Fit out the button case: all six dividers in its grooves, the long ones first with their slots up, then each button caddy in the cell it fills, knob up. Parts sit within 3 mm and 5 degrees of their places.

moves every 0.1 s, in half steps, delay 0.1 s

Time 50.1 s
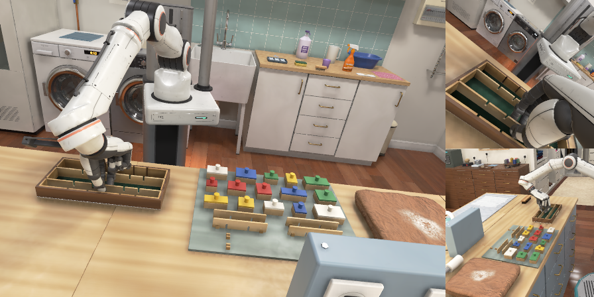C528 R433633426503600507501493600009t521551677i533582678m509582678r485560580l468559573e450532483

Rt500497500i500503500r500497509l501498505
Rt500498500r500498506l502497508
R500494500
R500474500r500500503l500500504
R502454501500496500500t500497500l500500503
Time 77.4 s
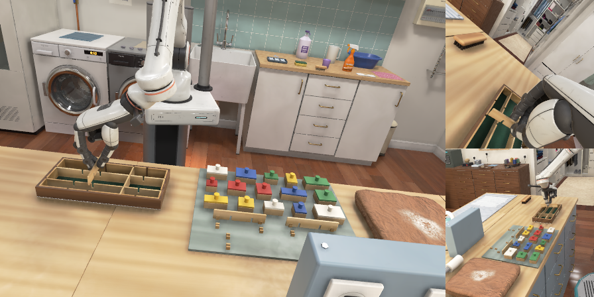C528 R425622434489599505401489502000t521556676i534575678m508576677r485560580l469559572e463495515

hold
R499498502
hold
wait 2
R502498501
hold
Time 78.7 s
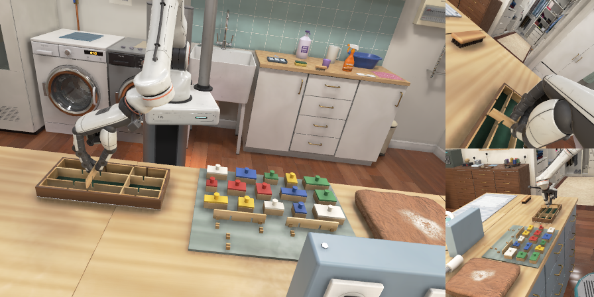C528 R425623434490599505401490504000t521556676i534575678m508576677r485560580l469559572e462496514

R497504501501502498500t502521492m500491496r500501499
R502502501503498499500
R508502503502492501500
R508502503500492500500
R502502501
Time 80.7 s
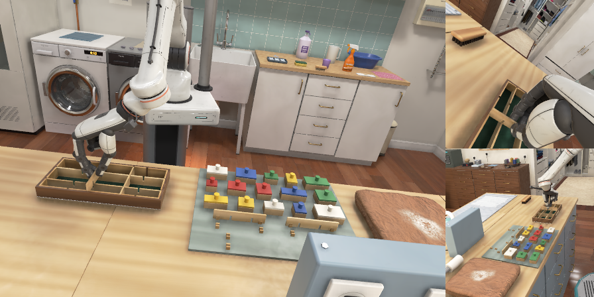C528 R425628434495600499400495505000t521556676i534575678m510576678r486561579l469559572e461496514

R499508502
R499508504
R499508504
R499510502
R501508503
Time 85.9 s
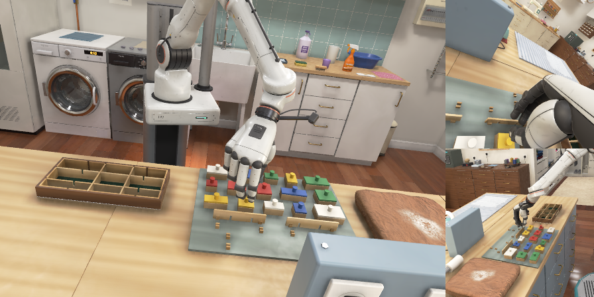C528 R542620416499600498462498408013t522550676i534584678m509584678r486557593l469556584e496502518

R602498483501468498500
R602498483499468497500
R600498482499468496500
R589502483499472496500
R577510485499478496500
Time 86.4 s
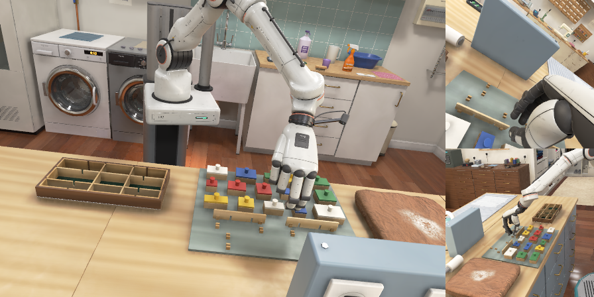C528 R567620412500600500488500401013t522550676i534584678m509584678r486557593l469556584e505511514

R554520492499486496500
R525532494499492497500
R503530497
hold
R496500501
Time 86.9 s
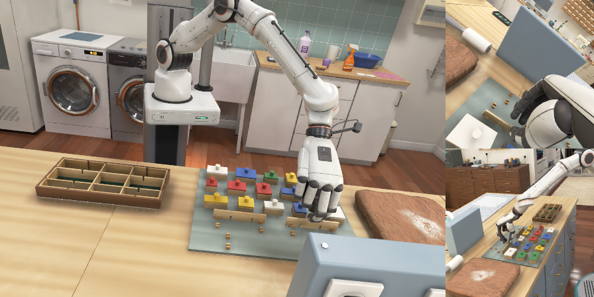C528 R577627410500600500497500400013t522550676i534584678m509584678r486557593l469556584e509516511

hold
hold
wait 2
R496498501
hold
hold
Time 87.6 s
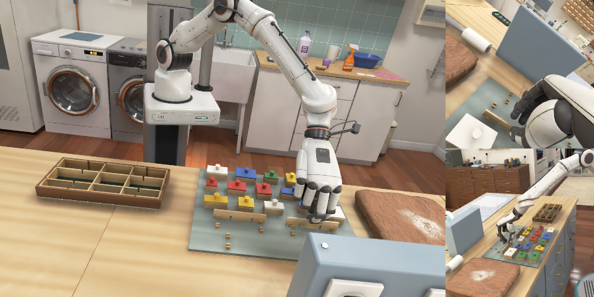C528 R577627410501600500497500400013t522550676i534584678m509584678r486557593l469556584e509516511

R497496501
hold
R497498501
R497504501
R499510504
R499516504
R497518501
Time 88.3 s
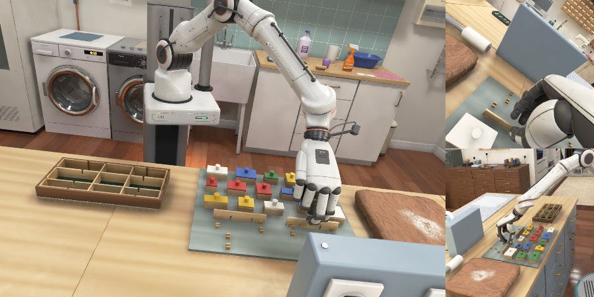C528 R577629410501600500497500400013t522550676i534584678m509584678r486557593l469556584e510517511

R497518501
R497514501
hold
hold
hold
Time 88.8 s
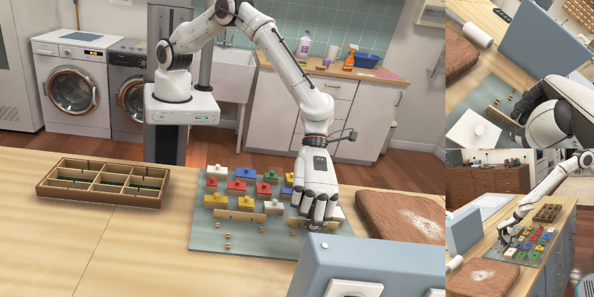C528 R577633410501600500497500400013t522550676i534584678m509584678r486557593l469556584e510519510

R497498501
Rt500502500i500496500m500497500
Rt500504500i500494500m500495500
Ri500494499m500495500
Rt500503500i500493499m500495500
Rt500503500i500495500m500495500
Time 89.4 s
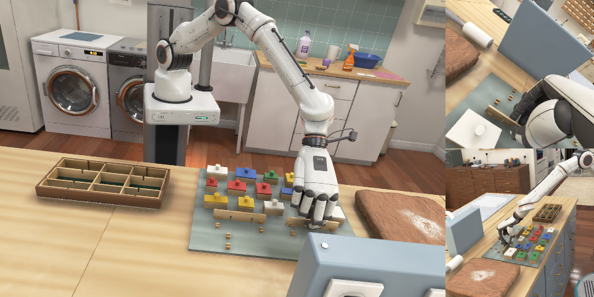C528 R577633410501600500497500400003t522553676i534577678m509578678r486557593l469556584e510519510

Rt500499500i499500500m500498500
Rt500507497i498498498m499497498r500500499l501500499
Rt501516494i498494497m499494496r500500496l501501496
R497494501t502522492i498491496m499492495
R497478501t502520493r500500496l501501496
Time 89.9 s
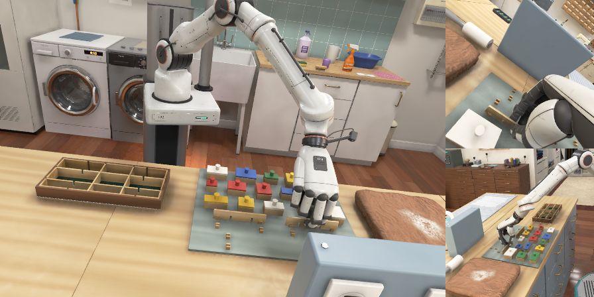C528 R577632410501600500497500400000t521556675i533576677m509576677r486557590l470557581e510519510

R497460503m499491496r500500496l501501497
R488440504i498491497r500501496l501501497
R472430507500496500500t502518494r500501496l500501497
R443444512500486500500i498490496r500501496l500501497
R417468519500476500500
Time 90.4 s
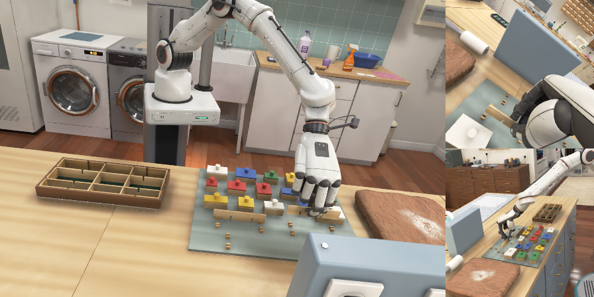C528 R571619411501600499502499400000t521556675i533576678m509576677r486558584l470558576e503509515

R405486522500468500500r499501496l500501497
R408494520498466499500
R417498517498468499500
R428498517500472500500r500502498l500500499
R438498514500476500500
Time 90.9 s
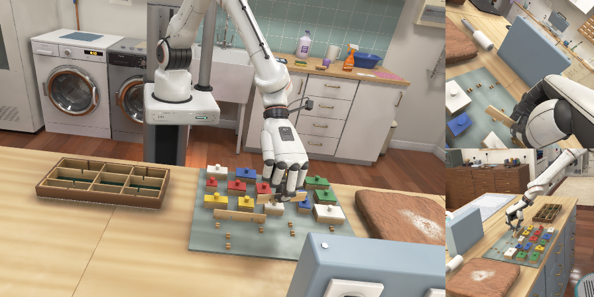C528 R548617416501600497531497405000t521556676i533576677m509576678r486559580l469559573e487496521

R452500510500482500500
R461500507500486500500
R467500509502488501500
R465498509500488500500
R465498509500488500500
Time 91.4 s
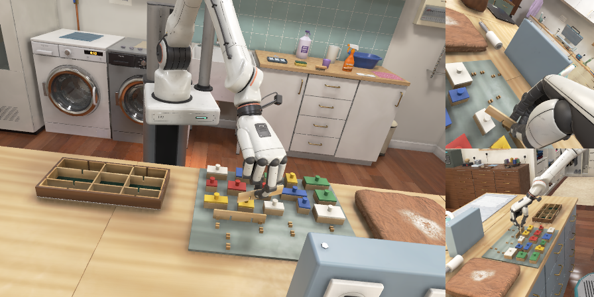C528 R537617418501600497545496411000t521556676i533576677m509576678r486561579l469559572e480493522

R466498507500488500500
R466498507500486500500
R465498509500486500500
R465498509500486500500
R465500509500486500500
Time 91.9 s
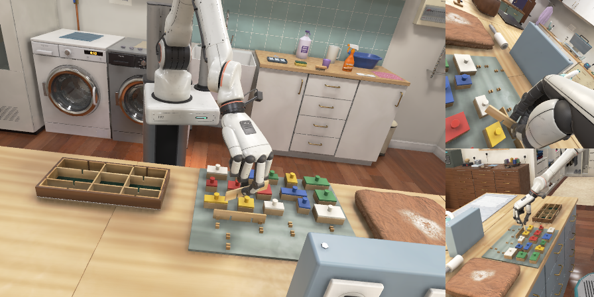C528 R529617419502600496555496416000t521556676i533576677m509576678r486561579l469559572e475492524

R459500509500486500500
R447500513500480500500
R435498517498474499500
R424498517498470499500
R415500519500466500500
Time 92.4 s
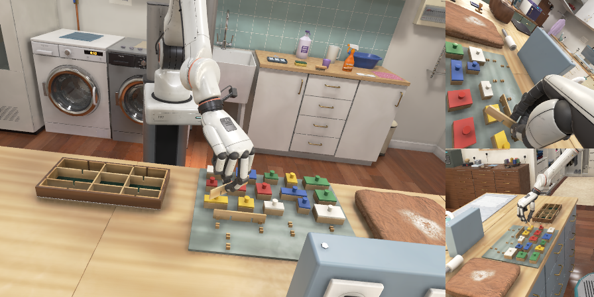C528 R515617422502600494570494429000t521556676i533576677m509576678r486561579l469559572e468490524

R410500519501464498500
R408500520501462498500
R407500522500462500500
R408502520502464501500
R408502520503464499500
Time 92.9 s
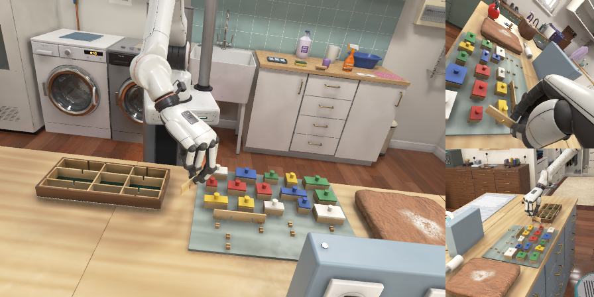C528 R492617426506600493590492457000t521556676i533576677m509576678r486561579l469559572e458492521

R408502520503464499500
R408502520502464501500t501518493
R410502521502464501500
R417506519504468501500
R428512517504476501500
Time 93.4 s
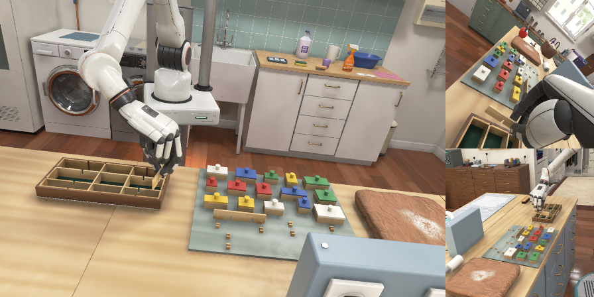C528 R465617431510599494599490491000t521556675i533576677m509576678r486561579l469559572e447497514

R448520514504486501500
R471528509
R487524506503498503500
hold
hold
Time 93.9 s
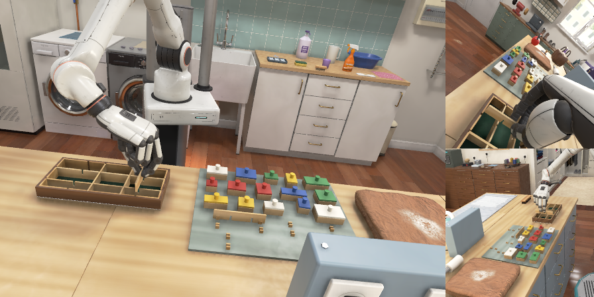C528 R457622433510599496599490498000t521556675i533576677m509576678r486561579l469559572e444501510

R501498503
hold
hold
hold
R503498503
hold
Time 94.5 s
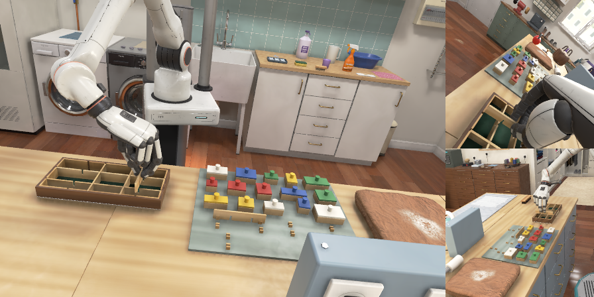C528 R458622433509599496600491498000t521556675i533576677m509576678r486561579l469559572e444500510

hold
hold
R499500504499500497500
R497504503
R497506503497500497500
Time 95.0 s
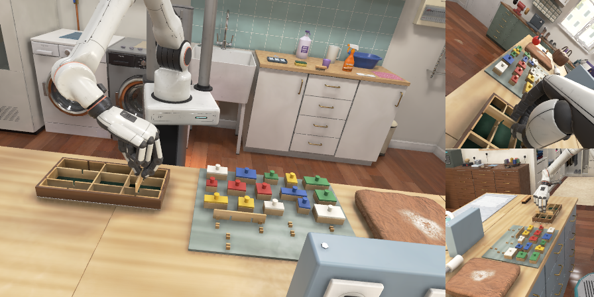C528 R458623433511599495599489498000t521556675i533576677m509576678r486561579l469559572e443501510

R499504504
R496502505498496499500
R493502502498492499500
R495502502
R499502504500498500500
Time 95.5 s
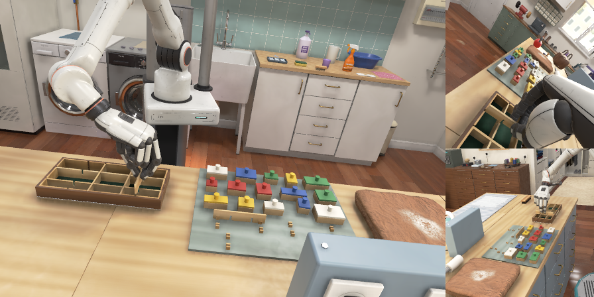C528 R457624433512599494599488502000t521556675i533576677m509576677r486561579l469559572e442502509

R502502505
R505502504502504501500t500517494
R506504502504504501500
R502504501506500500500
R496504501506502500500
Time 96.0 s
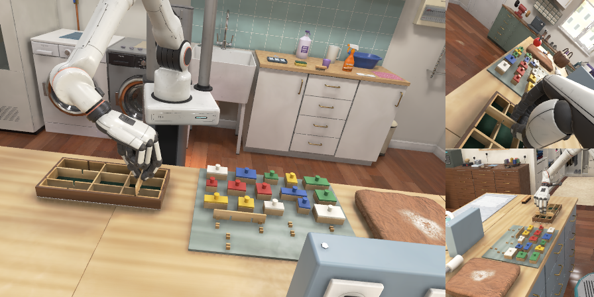C528 R457626434512599498599488500000t521556675i533576677m509576678r486561579l469559572e443503508

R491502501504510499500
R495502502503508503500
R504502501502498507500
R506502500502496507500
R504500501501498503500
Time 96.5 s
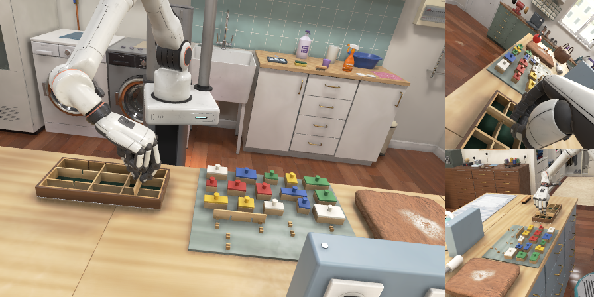C528 R457626433508600500600492497000t521556676i533576677m509576678r486561579l469559572e443503508

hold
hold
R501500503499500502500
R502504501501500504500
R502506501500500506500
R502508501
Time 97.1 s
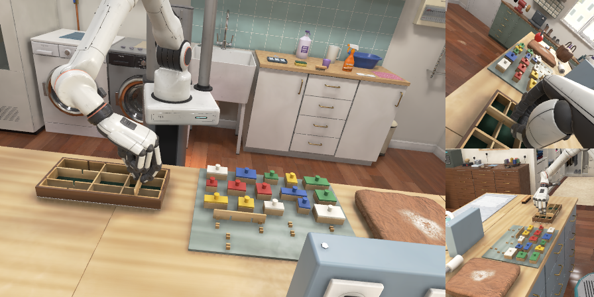C528 R457628433505600500600495497000t521556676i533576677m509576678r486561579l469559572e444503507

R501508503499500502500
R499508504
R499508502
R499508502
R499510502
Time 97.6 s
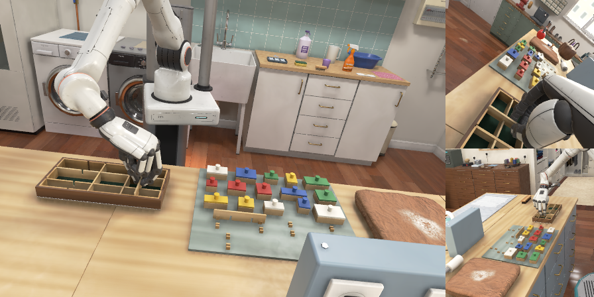C528 R457630433505600500600495497000t521556676i533576677m509576678r486561579l469559572e444504506

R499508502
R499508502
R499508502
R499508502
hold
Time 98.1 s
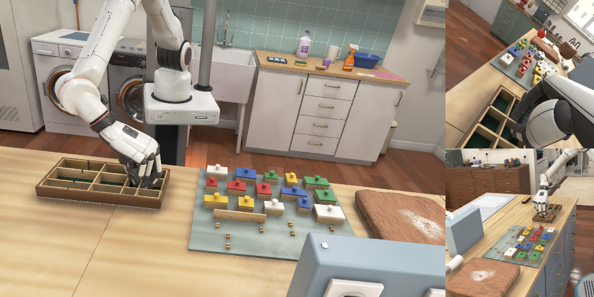C528 R457633433505600500600495497000t521556676i533576677m509576677r486561579l469559572e444505505

R499498502
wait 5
Rt501513495i498493497m500493496
Rt500504499i499498499m500498499
Rt500499500i500501500m500501500
Rt500499500i500501500
Rt500498500i500502500m500502500
Rt500498500i500502500m500502500
Rt500497500i500503500m500503500
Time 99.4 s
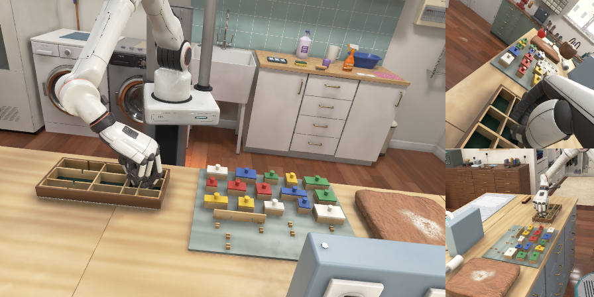C528 R457633433505600500600495497005t521553676i533579677m509579678r486561579l469559572e444505505

Ri500503500m500504500r500499501l500499501
Ri500503500r500500505l501497504
Rt501498500r500498505l502496506
R501494504t501499501i501502501m500501500r500498509l501498507
R501476504t500499501m500501500r500499506
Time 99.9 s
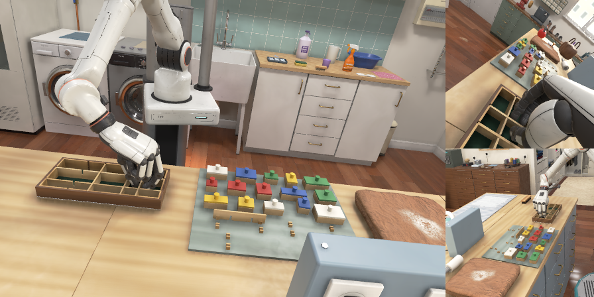C528 R457633433505600500600495497011t521550676i533583678m509583678r486558586l470555578e444505505

R502454501500502500500r500500505l500500503
R513442492500514500500r500500503l501500502
R529446485500526500500r500500503l501500502
R544462477502532501500l501500503
R552482472500534500500r500499502
